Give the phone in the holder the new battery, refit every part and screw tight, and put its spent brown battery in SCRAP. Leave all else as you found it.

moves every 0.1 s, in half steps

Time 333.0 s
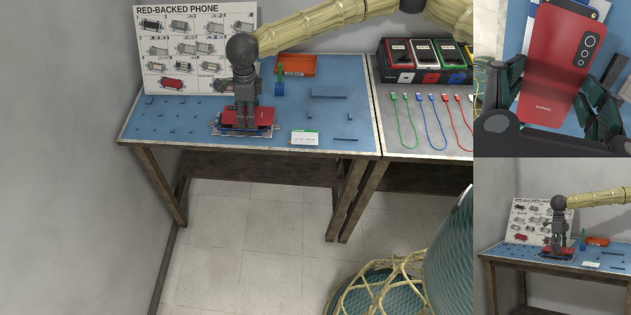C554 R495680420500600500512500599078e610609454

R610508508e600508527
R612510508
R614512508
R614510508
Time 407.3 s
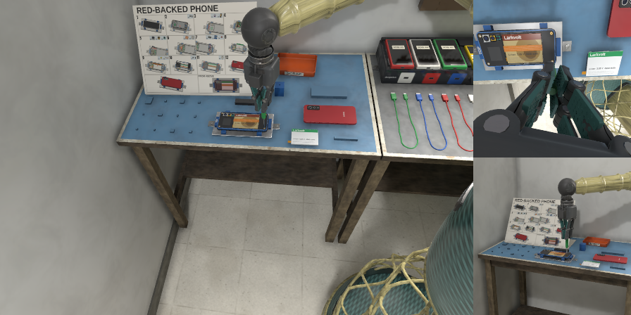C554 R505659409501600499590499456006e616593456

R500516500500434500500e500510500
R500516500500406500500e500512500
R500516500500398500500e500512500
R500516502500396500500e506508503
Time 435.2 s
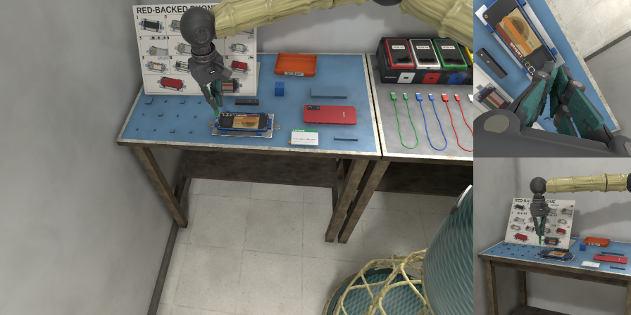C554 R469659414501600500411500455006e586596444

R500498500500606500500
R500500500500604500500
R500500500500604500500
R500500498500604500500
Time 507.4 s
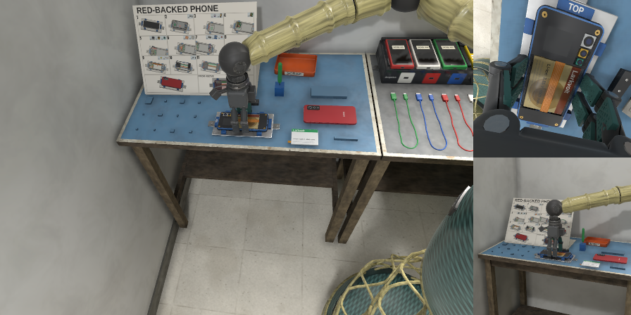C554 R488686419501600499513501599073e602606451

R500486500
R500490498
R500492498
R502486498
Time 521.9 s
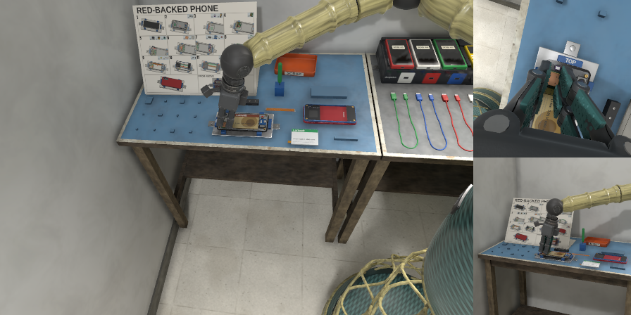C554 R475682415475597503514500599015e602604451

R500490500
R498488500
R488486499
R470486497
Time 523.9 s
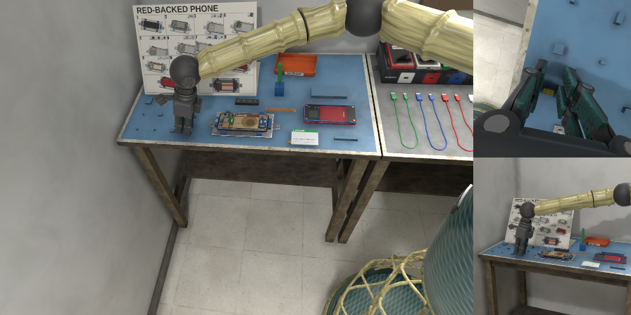C554 R440687416475597503513500599025e572610434

R502496498
R500494500
R500492500
R500488500
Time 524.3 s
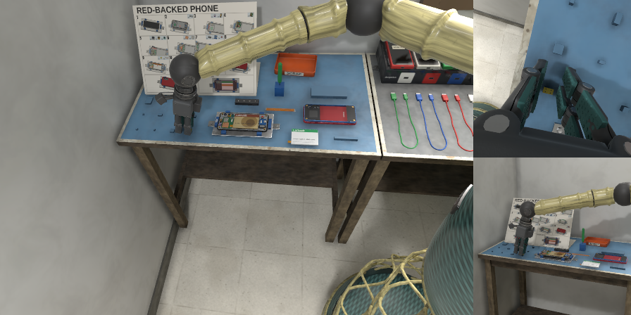C554 R440686416475597503513500599025e572610434

R502480498
R504468500
R524466502498500496509
R558472503499500490500
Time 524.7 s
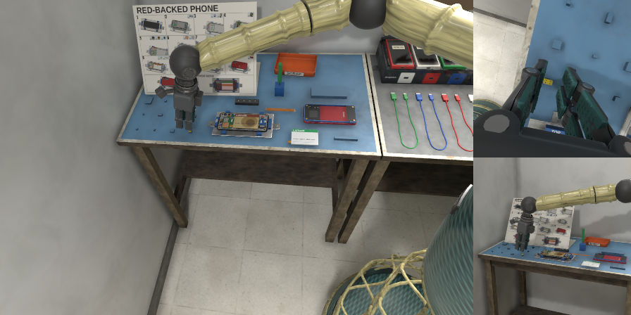C554 R444680416477597503514500599030e574606436

R586486506499500488519
R600496509497500486500
R604500508497500484510
R606502508498500482500e563494536
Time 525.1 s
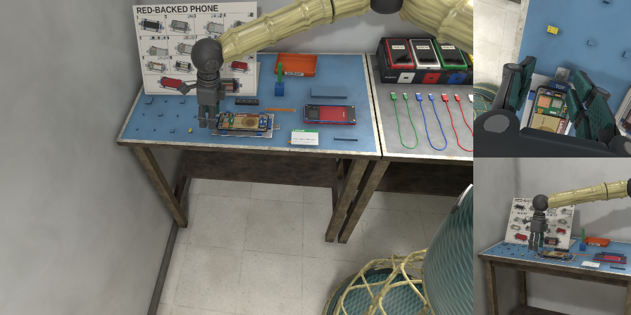C554 R465679417487599502514500599055e586602444

R606502508498500482510
R604502508498500482500
R592502506497500484505
R572502505497500488500
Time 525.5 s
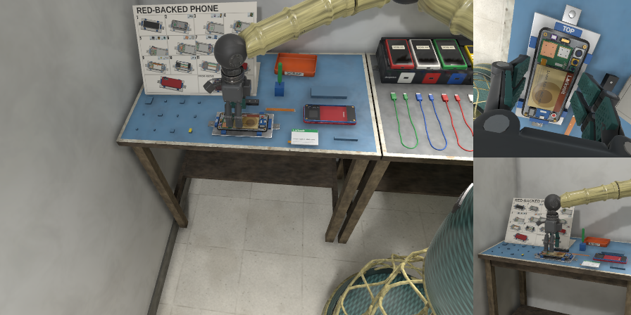C554 R485679419498600501513500599070e600600451

R546502502497500492500
R520500500499500494500
hold
hold
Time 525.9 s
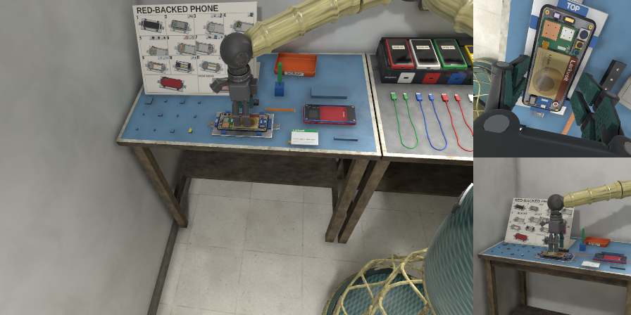C554 R489679419501600500513500599070e603600452

hold
R504512500500500500496
R506522499
R506528499
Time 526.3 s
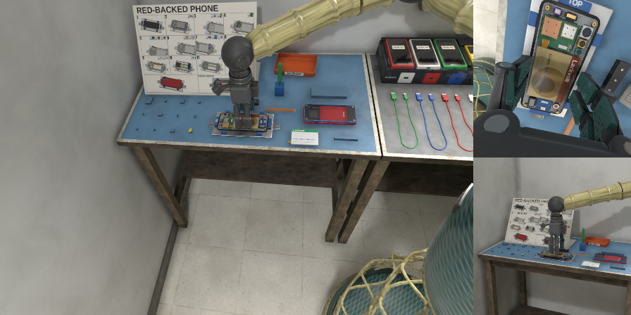C554 R490682419501600500513500599066e604601452

R504524498
R502518500
R500512500500500500491
hold
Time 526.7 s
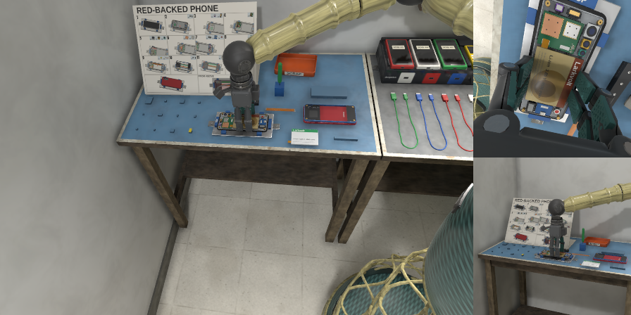C554 R491685419501600500513500599062e604602452

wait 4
R500502500
R500498500
R500496500
R500492500
R500488500e500504500
R500486500e502498502
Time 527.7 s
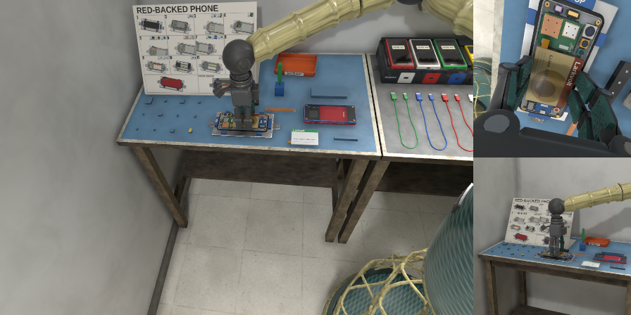C554 R491683419501600500513500599062e604602452

R500492500e500496502
R500486500e504492502
R508476501e510492505
R522474504e523486508
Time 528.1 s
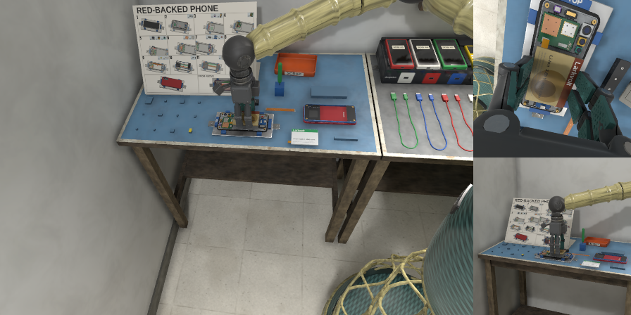C554 R491681419501600500513500599062e605601453

R549482515e547486516
R576490525500502500500
R594496529
R598496531500502500500e598498525
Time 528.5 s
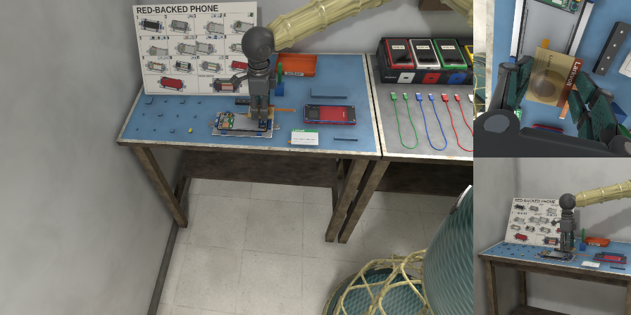C554 R506678424500600500514500599062e620598457

R598498529500504498500e599500519
R598500531e597498515
R598502531498502498500e599502511
R595492539498502500500e606496508
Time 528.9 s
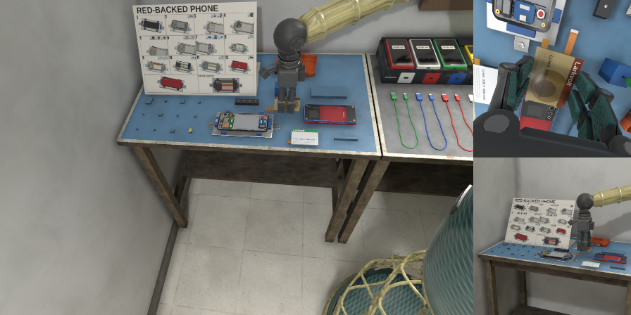C554 R527678430500600500516500599062e642598460

R588498550500504500500e600498503
R574500565e587500498
R557500582500502498500e568500498
R540500592500502498500e549504496
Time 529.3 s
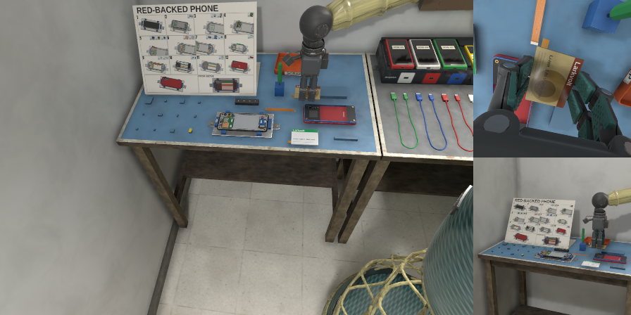C554 R543678444500600500518500598062e661599460

R519500598500504498500
R503506599
R491502602502502500500
R487504601502504500500
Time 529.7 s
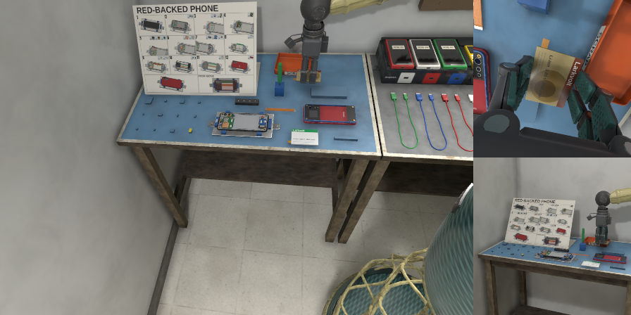C554 R546679465501600499520501598062e664598460

R487504599
R487504593502502500500e478512502
R489504575502502500500e478512502
R493502554
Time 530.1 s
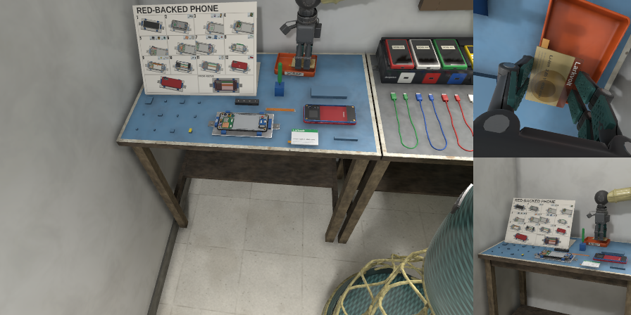C554 R544680485501600499522501597062e659600460

R494498526
R497500506
hold
hold
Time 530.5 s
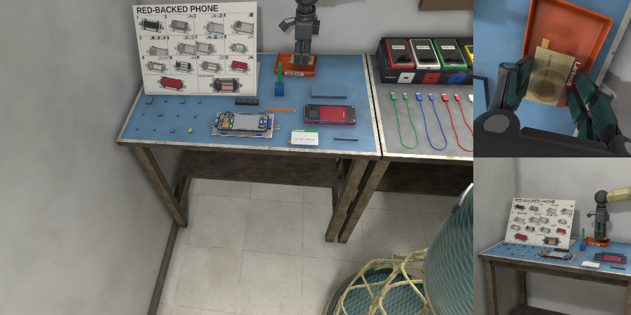C554 R543680489501600500523500597062e658600460

R498498498
hold
R496496496
hold
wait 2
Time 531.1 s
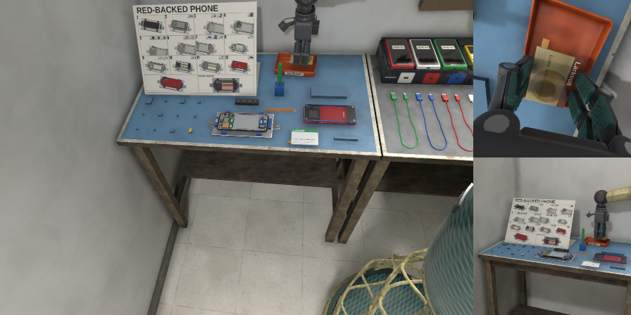C554 R543680488501600500523500597062e658600460

R500508502
R500518504
R500528502
R500530502
